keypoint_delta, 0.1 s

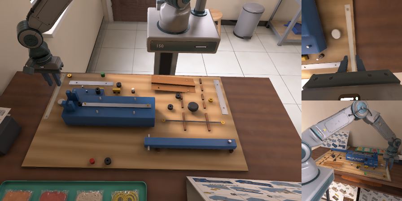R -382 593 571, 0 100 0, -100 0 1, 24. Base. Camera 646, 2 77 63, 100 -3 0

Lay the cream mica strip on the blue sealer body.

R498515501501501498501501498 B500500500
